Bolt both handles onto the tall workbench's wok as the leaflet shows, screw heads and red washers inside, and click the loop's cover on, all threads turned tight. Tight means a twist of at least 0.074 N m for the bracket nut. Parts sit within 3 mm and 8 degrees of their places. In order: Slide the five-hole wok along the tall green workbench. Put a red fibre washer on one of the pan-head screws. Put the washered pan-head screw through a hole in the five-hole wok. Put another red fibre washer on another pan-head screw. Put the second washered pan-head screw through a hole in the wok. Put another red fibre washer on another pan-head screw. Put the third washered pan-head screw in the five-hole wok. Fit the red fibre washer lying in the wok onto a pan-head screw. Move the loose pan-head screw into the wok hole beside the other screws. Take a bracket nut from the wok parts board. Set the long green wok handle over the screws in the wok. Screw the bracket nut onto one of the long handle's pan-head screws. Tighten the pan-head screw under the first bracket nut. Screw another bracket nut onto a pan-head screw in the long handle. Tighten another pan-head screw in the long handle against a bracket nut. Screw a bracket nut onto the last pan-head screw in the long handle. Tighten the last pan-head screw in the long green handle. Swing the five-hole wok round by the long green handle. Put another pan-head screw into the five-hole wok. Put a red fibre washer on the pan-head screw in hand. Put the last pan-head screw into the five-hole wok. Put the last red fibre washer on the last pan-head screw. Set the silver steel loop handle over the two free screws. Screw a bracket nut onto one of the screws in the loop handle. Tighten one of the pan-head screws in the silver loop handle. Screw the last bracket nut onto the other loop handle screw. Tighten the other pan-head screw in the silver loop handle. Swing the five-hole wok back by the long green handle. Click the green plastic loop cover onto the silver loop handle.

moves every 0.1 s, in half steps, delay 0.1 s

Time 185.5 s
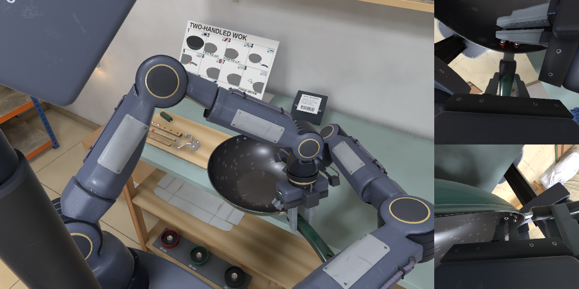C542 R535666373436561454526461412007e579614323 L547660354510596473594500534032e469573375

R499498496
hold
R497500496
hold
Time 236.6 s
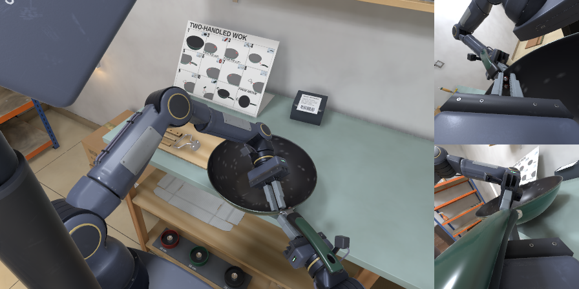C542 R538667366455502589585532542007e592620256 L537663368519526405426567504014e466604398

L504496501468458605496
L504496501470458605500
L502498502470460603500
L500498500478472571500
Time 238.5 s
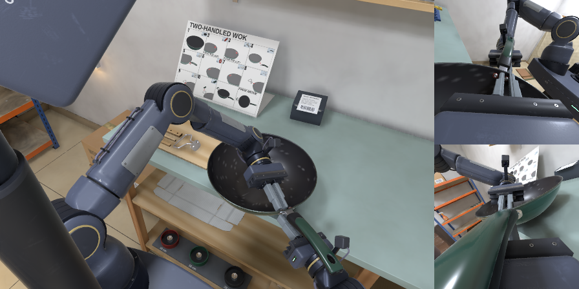C542 R538667366455502589585532542007e592620256 L539663368532522408412473462010e468598395

hold
hold
L497498496503502493500
L495498497513516457500
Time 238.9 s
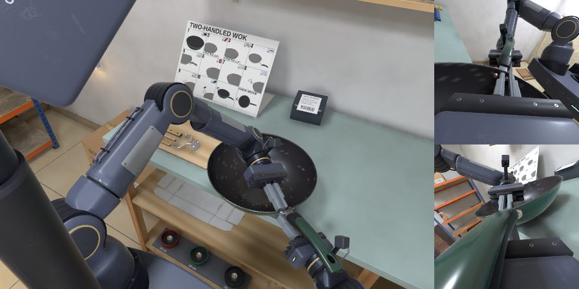C542 R538667366455502589585532542007e592620256 L539663368532522408411473462008e468598395

L493498495524532418500
L491500496530540397500
L491500496532542393500
L491502496530542395500
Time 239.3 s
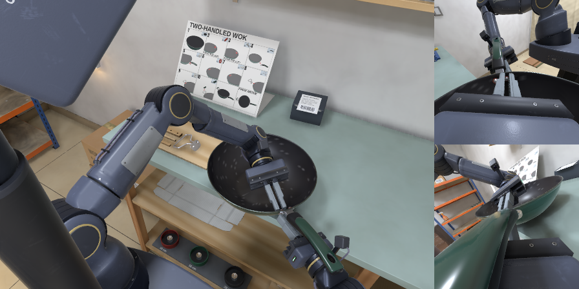C542 R538667366455502589585532542007e592619256 L538663368525523406406530482008e467601397

L491504497532544393500
L491504497532542395500
L491506497531542391500
L494506499532542393500
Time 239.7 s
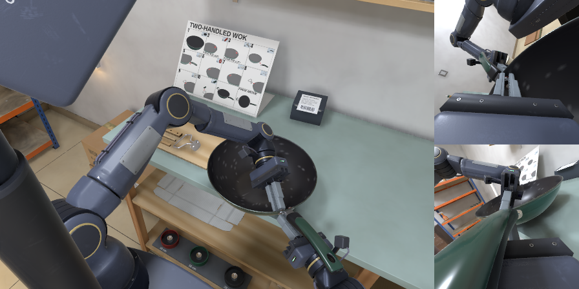C542 R538667366455502589585532542007e592619256 L537664368516530406452586519008e466604399

L496506499529540399500e489498504
L496504499519526436500
L496502499508510474500
hold
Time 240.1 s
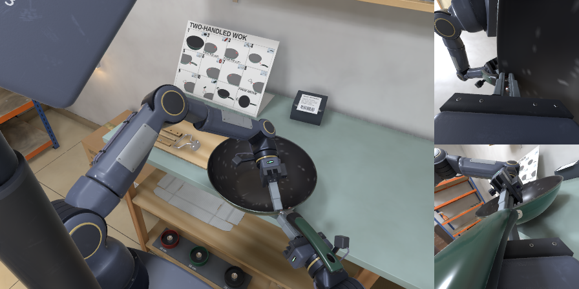C542 R538667366455502589585532542007e592619256 L537665368514537408511591539008e464604400

hold
L495500497500500502505
hold
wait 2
L498498498499498508500
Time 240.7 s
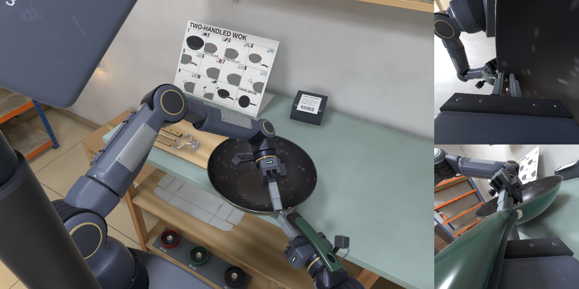C542 R538667366455502589585532542007e592619256 L536665368515537408512591539013e463604400

L498494502487484543500
L496492503476470580500
L496492503469460601500
L500492500470460603500
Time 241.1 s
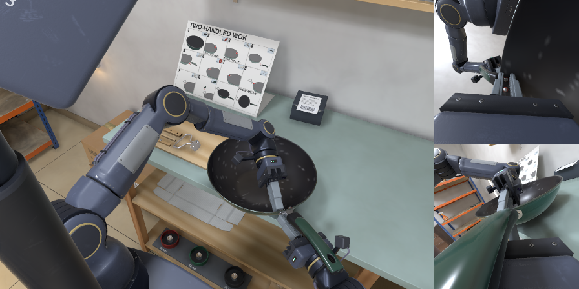C542 R538667366455502589585532542007e592620256 L536664368514534407481593531013e465604399

L502492498468458607500
L502494498468460605500
L502494500468458605500
L504496501468458607497
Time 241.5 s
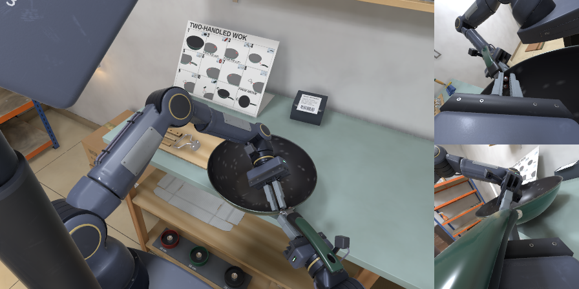C542 R538667366455502589585532542007e592620256 L537663368520525405418557498013e467603398

L504496501468458607500
L504498501471462599500
L500498500479474565500
L498500500492490524500
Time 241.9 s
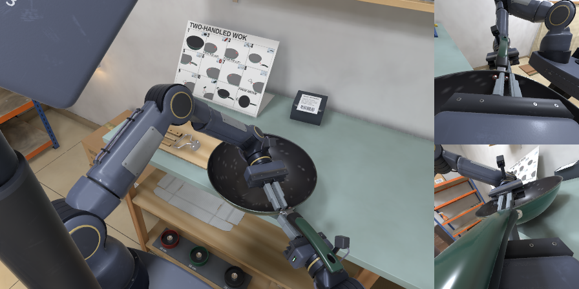C542 R538667366455502589585532542007e592620256 L538663369531522407408483466010e468598395

L496500501
hold
L498498498
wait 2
L498500498
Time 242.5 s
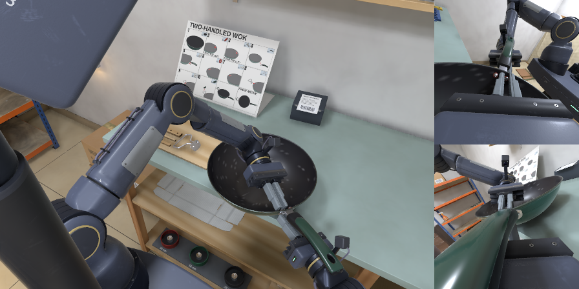C542 R538667366455502589585532542007e592620256 L539663369532522408412472462010e468598395

L497500496
L499500496
L499500494
hold
L497500496500500500496
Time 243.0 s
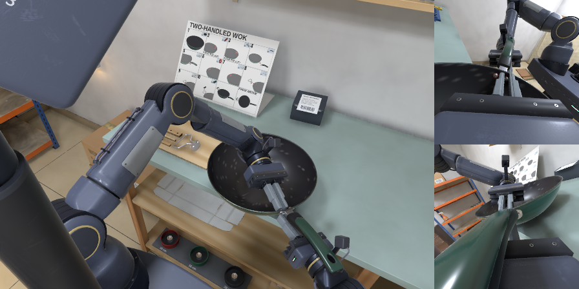C542 R538667366455502589585532542007e592620256 L539663368532522408412473462010e468598395

hold
hold
hold
L497498496503504493500
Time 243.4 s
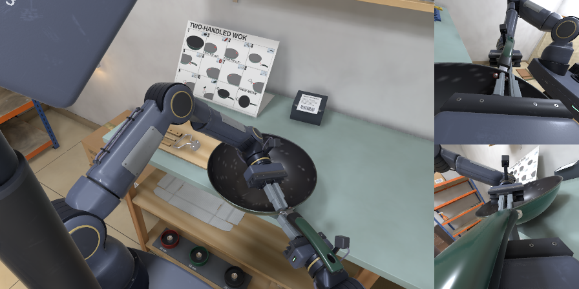C542 R538667366455502589585532542007e592620256 L539663368532522408412472462009e468598395

L495498497513516457500
L493498495524532418500
L491500496530540397500
L491500496532542393500
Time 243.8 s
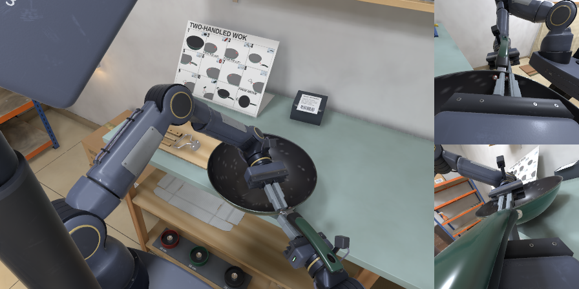C542 R538667366455502589585532542007e592620256 L538663368528522407404501471009e468600396

L491502496530542395500
L491504497532542395500
L491504497532540395500
L493506497532542393500
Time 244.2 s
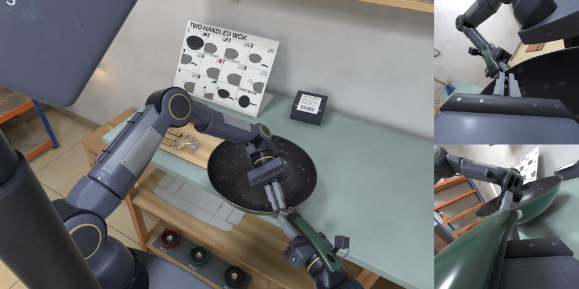C542 R538667366455502589585532542007e592620256 L537663368518526405429570506009e467604398

L494506499532542393500
L496506499529540401500
L496504499519526436500
hold
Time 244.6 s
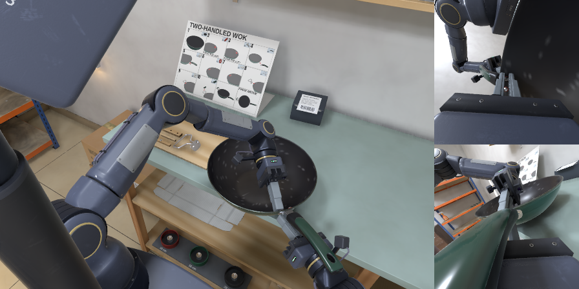C542 R538667366455502589585532542007e592619256 L537665368514536408500593536008e464604400

hold
hold
hold
L498498498500500500500
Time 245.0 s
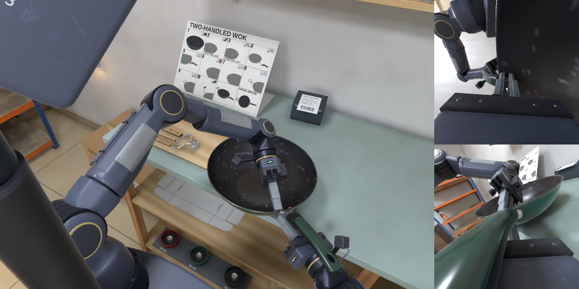C542 R538667366455502589585532542007e592619256 L537665368514537408512591539008e463604400

hold
hold
hold
L498498498500500500505
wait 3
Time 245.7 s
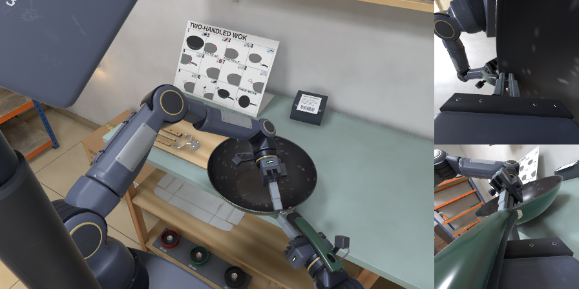C542 R538667366455502589585532542007e592619256 L537665368514538408512591539008e463604400

L496498501496496513500
L494496501485480550500
L496494501475466586500
L498492500470460603500
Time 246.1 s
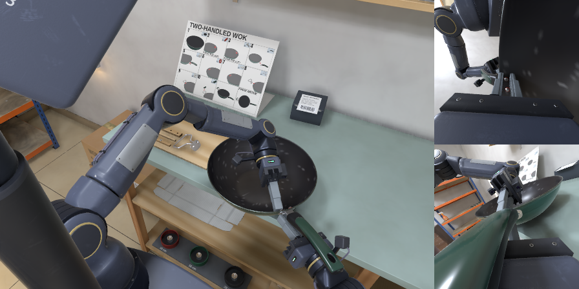C542 R538667366455502589585532542007e592620256 L537664368514535408497593535013e464605400

L500492500468460607500
L500494498468460605500
L502494498468458607500
L504494499468458607500
